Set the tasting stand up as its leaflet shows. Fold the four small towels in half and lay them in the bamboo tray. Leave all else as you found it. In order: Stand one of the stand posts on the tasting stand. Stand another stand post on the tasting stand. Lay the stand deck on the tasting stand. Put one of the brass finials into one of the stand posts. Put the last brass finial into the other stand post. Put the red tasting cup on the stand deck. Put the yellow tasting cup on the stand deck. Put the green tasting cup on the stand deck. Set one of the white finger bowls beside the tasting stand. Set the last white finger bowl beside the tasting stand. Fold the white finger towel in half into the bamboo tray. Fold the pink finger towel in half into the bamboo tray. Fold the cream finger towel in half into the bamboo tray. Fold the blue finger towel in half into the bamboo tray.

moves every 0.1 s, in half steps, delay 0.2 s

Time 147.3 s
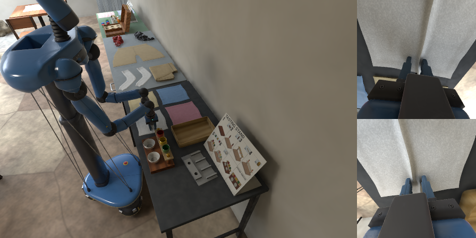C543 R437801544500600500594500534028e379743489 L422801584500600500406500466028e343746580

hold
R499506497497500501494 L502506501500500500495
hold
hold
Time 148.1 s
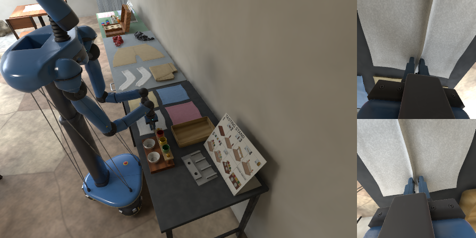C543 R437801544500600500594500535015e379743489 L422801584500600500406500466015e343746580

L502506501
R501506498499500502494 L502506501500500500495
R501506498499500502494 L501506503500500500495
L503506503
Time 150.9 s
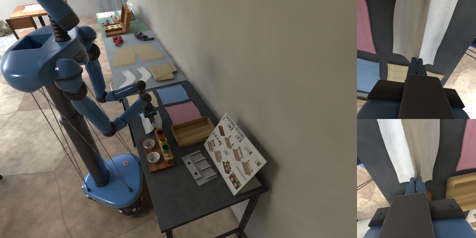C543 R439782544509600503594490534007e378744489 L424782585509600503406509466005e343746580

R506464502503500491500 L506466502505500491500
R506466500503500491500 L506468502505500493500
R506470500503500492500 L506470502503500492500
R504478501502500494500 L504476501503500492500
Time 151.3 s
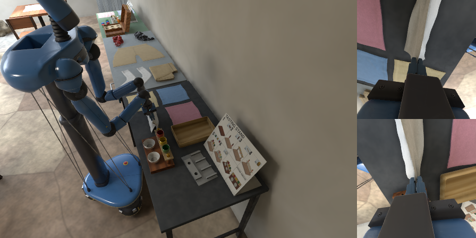C543 R440774545515599506593484533007e378744489 L425774585515599506407516467005e343746580

R502486501501500496500 L502486501
R500492500
R500498500499500497500 L499498502
hold
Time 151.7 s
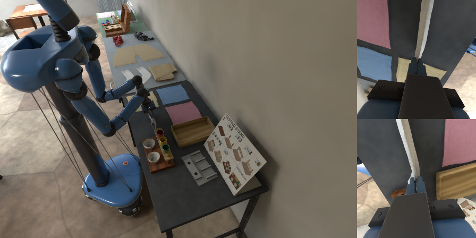C543 R441770545518598507592481533007e378744489 L426771585518598507408519467005e343746580

R500500500500500500500
L500500500
hold
hold
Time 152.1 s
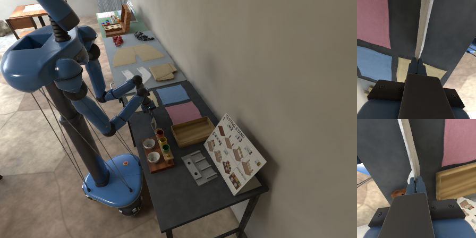C543 R441770545518598507592481533007e378744489 L426770585518598507408519467005e343746580

hold
hold
hold
hold
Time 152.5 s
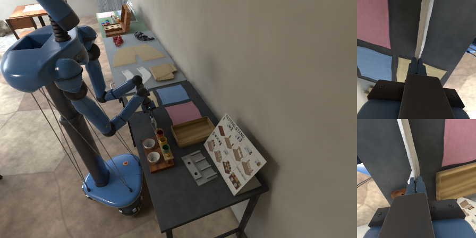C543 R441770545518598507592481533007e378744489 L426770585518598507408519467005e343746580

hold
R506498502501502498500 L509498503501502498500
R513496505501506498500 L521494508501506498500
R522492510503510499500 L536492513500510500500
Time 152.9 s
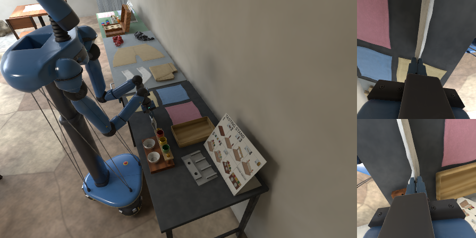C543 R441770545519598507592480533007e378743489 L427770586519598507408520467005e343746580

R531488515503512499500 L550490516500514500500
R536488519503516499500 L559488519501516498500
R536488519503516499500 L561488520501516498500
R536486519503516497500 L561486520499516497500
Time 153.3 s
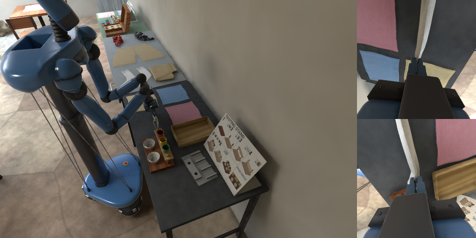C543 R447768548520598507595479523007e383742494 L437768589520598505405520477005e354746581

R536486519503516497500 L559486519499516496500
R534488519503516499500 L558486521501516496500
R534488517504516499500 L559486519501518498500
R536486517505516498500 L561486520501516498500
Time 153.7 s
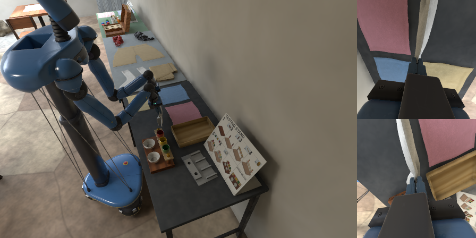C543 R455766553522597506597478511007e389738499 L451765594522598502403522489005e368744583

R537486520503516497500 L561488520501516498500
R536486519503516499500 L559488519501518498500
R534486519503516499500 L558486521501516498500
R534488519503516497500 L558486521501516496500
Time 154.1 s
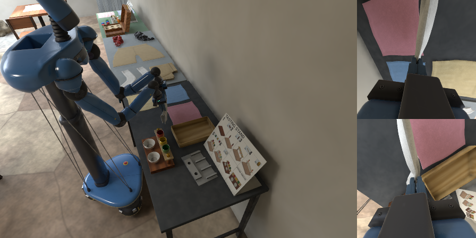C543 R464763557523597506597477499007e395735504 L464763598522597499403522502005e380741586

R536488519503516497500 L559486519499516496500
R534486517504516499500 L557486519499516497500
R531488515504514499500 L553488517501516498500
R524492511503510499500 L540490513501512498500
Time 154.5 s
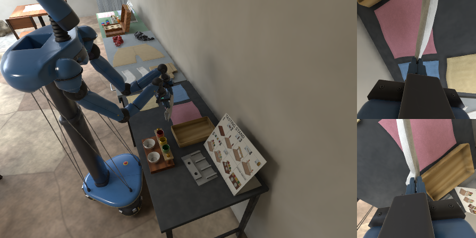C543 R471760561525597505596476486007e400730508 L478760603524597496404524513005e392735590

R514494507501508498500 L524492509501506498500
R506496502 L511496504
R500496500
hold
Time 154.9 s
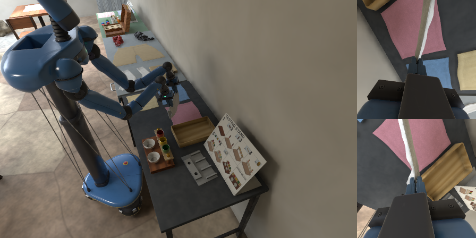C543 R475759563526596505595475481007e403727510 L484759605524597495405525519005e398732592

hold
L498500499500502500500
B500501498
B502503490
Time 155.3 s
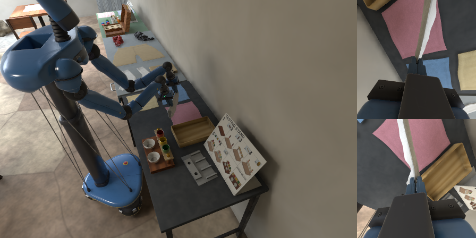C543 R475759563526596505595475481007e403727510 L484759605524597495405525520005e397732592

L499498502 B504507477
B507511463
B510514451
B512517441
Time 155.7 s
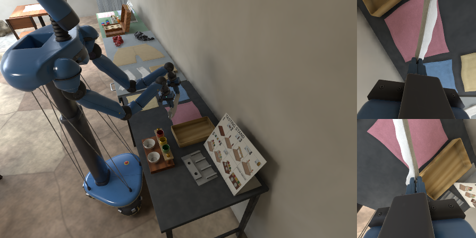C543 R478758556526596503593475474007e403728509 L490758598524597493407525526005e403732590

B513519434
B514520431
B514520430
B513519432
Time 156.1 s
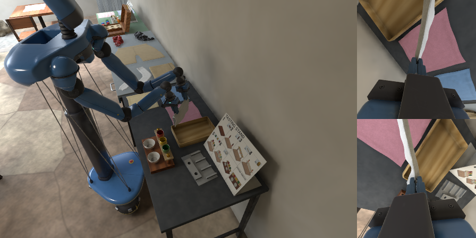C543 R488759536526596498586475456007e404728504 L507759574522597488414525544005e420732584

B512517438
B510515447
B508512458
B505509471
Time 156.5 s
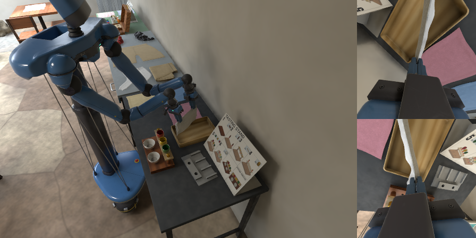C543 R492759515525596493577475440007e403728500 L518759549519597485424525560005e435732575

B502505485
hold
hold
L498498499
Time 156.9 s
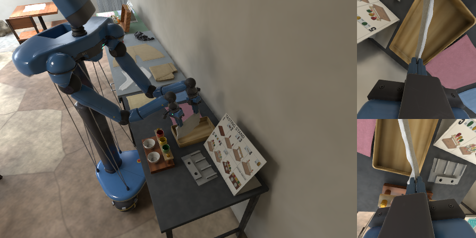C543 R492759509525596491573475436007e403728498 L521759541518597483427525564005e439732572

hold
hold
hold
hold
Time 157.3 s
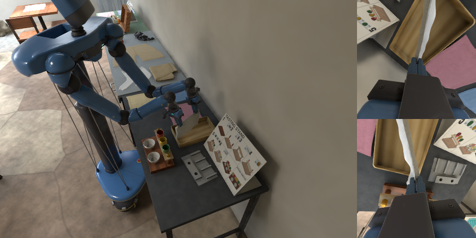C543 R492759509525596491573475436007e403728499 L520759541518597483427525564005e438732572

hold
hold
hold
hold
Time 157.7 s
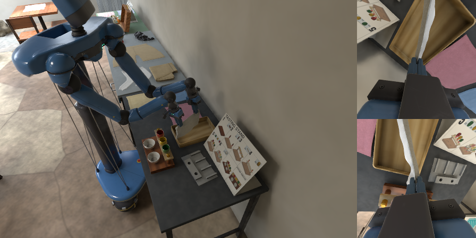C543 R492759509525596491573475436007e403728499 L520759541518597483427525564005e438732572

hold
hold
hold
hold
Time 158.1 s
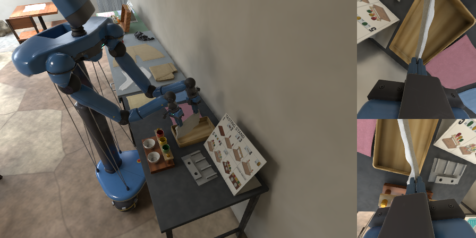C543 R492759509525596491573475436007e403728499 L520759541518597483427525564005e438732572

hold
hold
hold
hold
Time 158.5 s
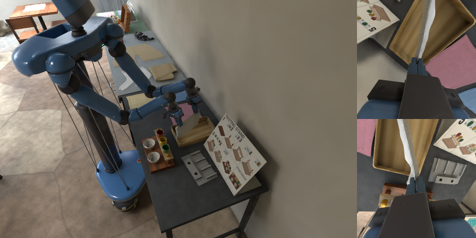C543 R492759509525596491573475436007e403728499 L520759541518597483427525564005e438732572

hold
hold
hold
hold
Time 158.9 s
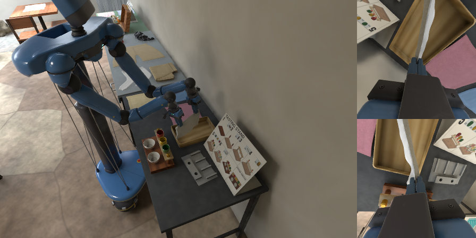C543 R492759509525596491573475436007e403728499 L520759541518597483427525564005e438732572

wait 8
R502500501500504500500 L503500497500504500500
R504500501501508498500 L510500491500508500500
R508500501501512498500 L518500485500512500500
R510500502501518498500 L527500480499518497500
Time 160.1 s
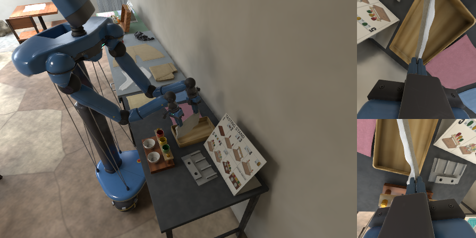C543 R492759509525596491572475435007e403727499 L521759541518597483429525565005e440731572

R512500502501520496500 L530500475499522497500
R515500501501520496500 L530500475498522499500
R515500501499522496500 L530500475498522499500
R512500502499522496500 L530500475499522497500
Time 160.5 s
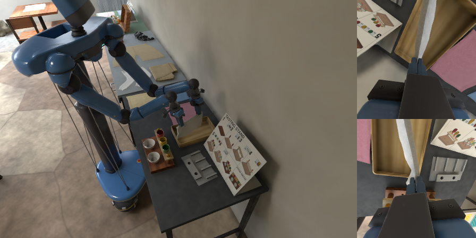C543 R495759509526596488562474426007e405725500 L527759536516597480439525575005e446726570

R512500502501520496500 L530498475499522497500
R513500500502520494500 L530498477499520497500
R512500502501522496500 L532500476499520497500
R512502502501520496500 L530502475498522499500
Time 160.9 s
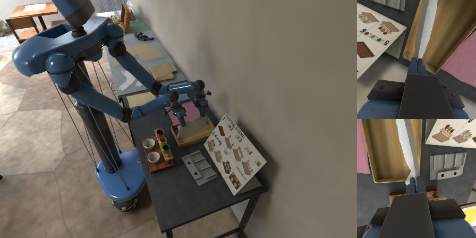C543 R498759510526595484548473417007e407724501 L534759530513596477452527584005e453719567

R511506500501518496500 L525504479498518499500
R509512499501514498500 L521510484501514498500
R504518499501508498500 L512518490501508498500
R501526498 L507526494
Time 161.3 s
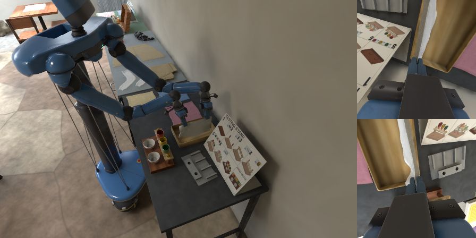C543 R501761510526595481535473410007e410721502 L540761525510596474465527590005e459711564

R499530497 L501528496498502499500
R499526496 L501524498
R499518497 L500518500
R500510500500502500500 L502510501
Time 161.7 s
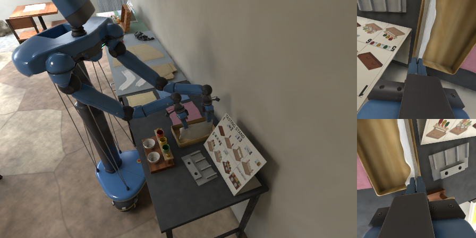C543 R501766510526595481533473410007e409722502 L542766524509596474468528590005e460710564

R500504500 L500506500
hold
hold
L500498500
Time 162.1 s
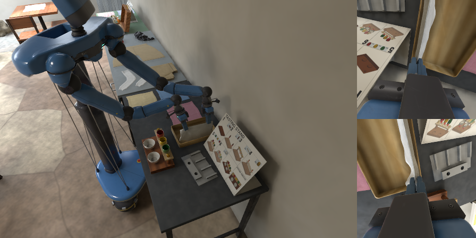C543 R501769509526595481532473409007e409722502 L542769524509596474468528590005e460710564

hold
hold
hold
hold
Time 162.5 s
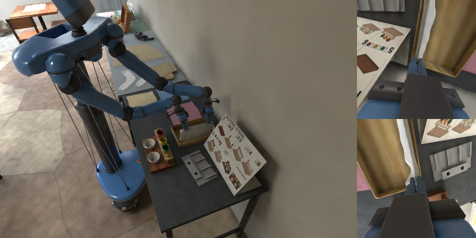C543 R501769509526595481532473409007e409722502 L542769524509596474468528590005e460710564

hold
hold
R497502501 L499502502
R496506505 L498506506
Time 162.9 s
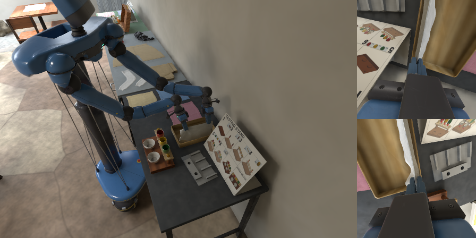C543 R501769509526595481532473409007e409722502 L542769524509596474468528590005e460710564

R494512511 L496510511
R495516515 L496514516
R494518517 L496518518
R493518519 L494520517
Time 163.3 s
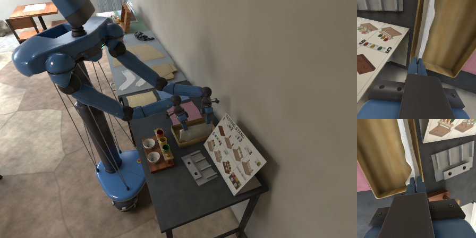C543 R501771511526595481532473409007e408723503 L541771526509596474468528590005e459712565

R492518521 L493520519
R492518521 L494520521
R492520521 L494518521
R491520520 L492520521
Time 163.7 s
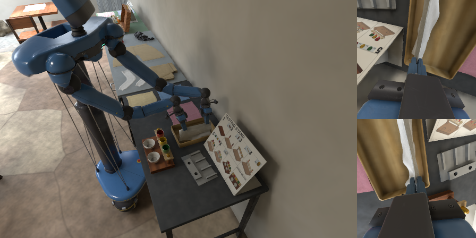C543 R499776516526595481532473409007e407723504 L540776530509596474468528590005e457714568

R491520518 L492522521
R493522519 L495520519
R493522519 L495520519
R493520519 L493522519
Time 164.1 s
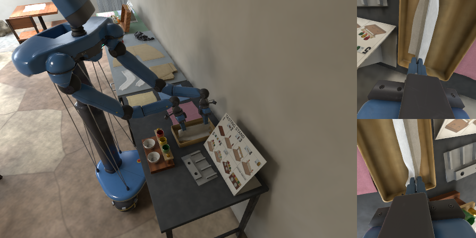C543 R498781520526595481532473409007e407723506 L538780535509596473468528590005e456717570

R494520517 L494522517
R494520517 L496520518
R492520516498500499500 L494522517
R494520517 L494522517
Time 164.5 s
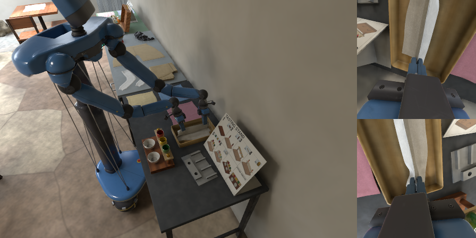C543 R497785524526595481532473409007e406723508 L537785539509596474468528590005e454719572

R495520515 L496520516
R495520513 L497518514499500497500
R495518513498500499500 L495518513
R495518515 L495518513498500499500
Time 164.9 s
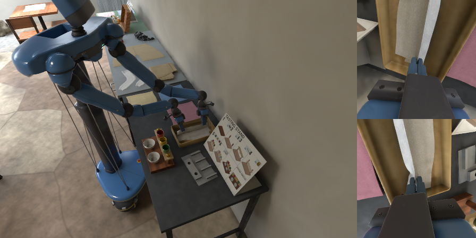C543 R495790527526594480533472410007e407722510 L536790542509596473468528590005e453721574

R493518512 L495518513
R494516511 L496516511
R497514509 L497514509
R497512509 L498512510
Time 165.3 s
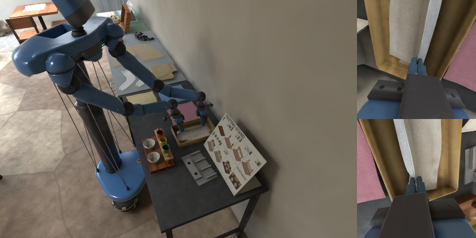C543 R494794530527594479533471410007e407721512 L535794545509596472468529590005e452722575

R497510508 L499510508
R498508506 L498508506
R497504503
R497502501 L499504502
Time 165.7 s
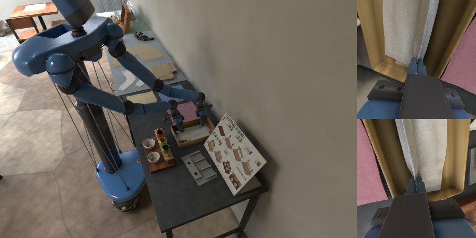C543 R494797532527594479533471410007e408719513 L534797547510596472468529590005e452722576

hold
hold
hold
R499496497 L501494496
R499490496 L502488494
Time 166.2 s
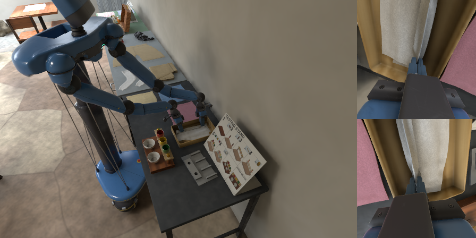C543 R494797532527594479533471410007e408719513 L534797547509596472468529590005e452722576

R501482492 L503480492
R502474488 L504474489
R503470486502500501500 L505470487503500499500
R504470484 L505468485
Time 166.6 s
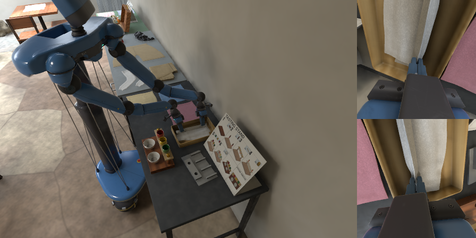C543 R494794531527594479533471410007e407721512 L535794546510596472468529590005e452722575

R504468482 L506468483502500501500
R506466483500502500500 L506466483
R507466481 L507466481
R508466479 L509466480
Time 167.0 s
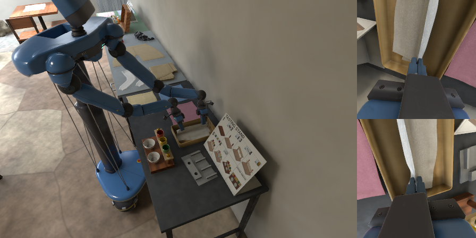C543 R495787527527594480533472410007e406723510 L536787542509596474467528590005e453721573

R508466477 L510464478
R511464476 L510464478
R508464477 L510466478
R508464477 L511466476
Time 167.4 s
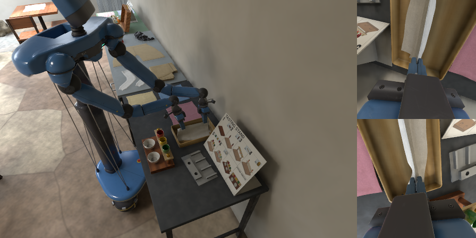C543 R497780523526594480532472410007e407723507 L538779537509596474467528590005e455718571

R509466476 L509466476
R509468476 L508466477
R510472474 L511472476
R510480472 L510480472
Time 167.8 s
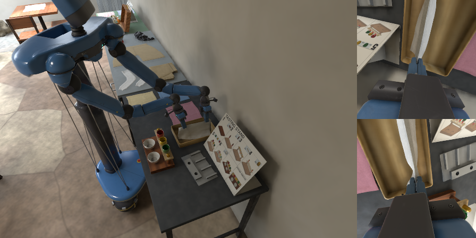C543 R500772518526594480532472410007e408722505 L540772532509596474467528590005e458715568

R510486472 L511486470
R509488469 L509490469
R507490469 L509490469
R507492470 L508492471
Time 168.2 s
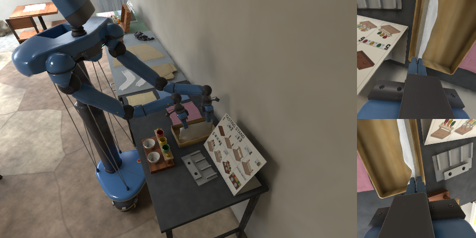C543 R502768511526594480532472410007e410721503 L542768526509596474467528590005e461709564

R506498477 L508496477
R504502484 L505500485
R502504490 L503504491
R502504494 L502504494
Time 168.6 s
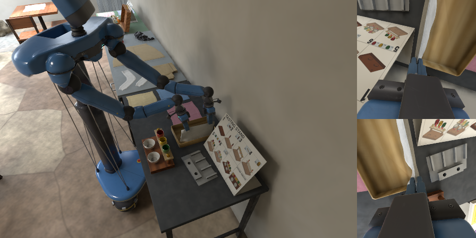C543 R504767505526594480532472410007e411721500 L544767520509596474467527590005e463704561

R501504498 L501502498
L500502500
hold
hold
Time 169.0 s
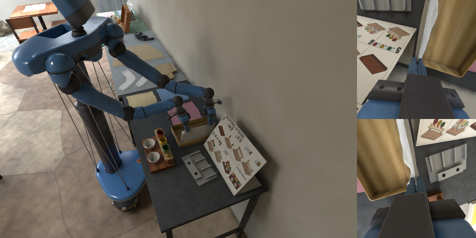C543 R504768504526594480532472410007e411721500 L545768519509596474467528590005e464703561

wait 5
R498502499 L500502500
R497506501 L499506502
R497512501 L499512504
R499518504 L498518506
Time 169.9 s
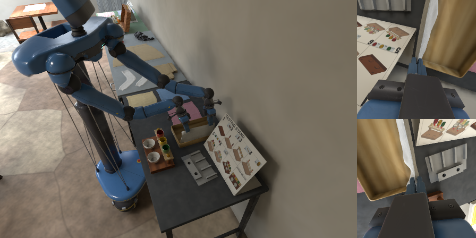C543 R504769505526594480532472410007e411721500 L545769519509596474467528590005e464703561

R497520509 L497520509
R495518515 L497518514
R491516518 L495516519
R492514523 L492514523
